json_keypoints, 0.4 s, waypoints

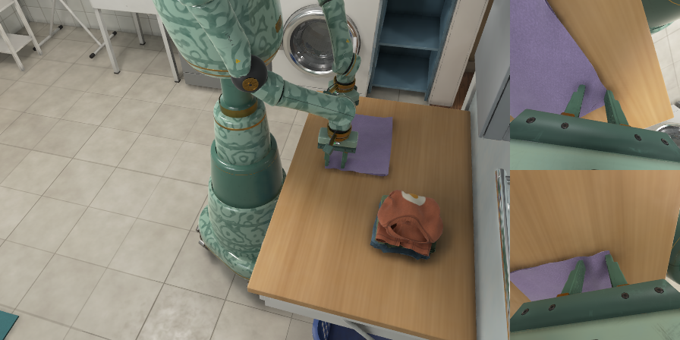R 338 -107 816, -1 0 -100, -100 -2 1, 38. L 324 120 816, 0 0 -100, -69 72 0, 36. Base. Camera 405 -1047 1790, -23 64 -73, 96 27 -6
{"right": {"points": [339.3, -106.7, 935.5, 367.1, -106.3, 815.2, 309.1, -107.5, 815.8]}, "left": {"points": [324.3, 120.1, 935.7, 304.7, 140.4, 815.7, 343.8, 99.9, 815.6]}, "base": [0.0, 0.0, 0.000]}

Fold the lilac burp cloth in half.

{"right": {"points": [337.2, -108.4, 935.2, 365.4, -107.2, 815.0, 307.4, -108.4, 815.4]}, "left": {"points": [323.8, 120.8, 936.1, 304.1, 141.2, 816.1, 343.2, 100.6, 816.1]}, "base": [0.0, 0.1, 0.000]}
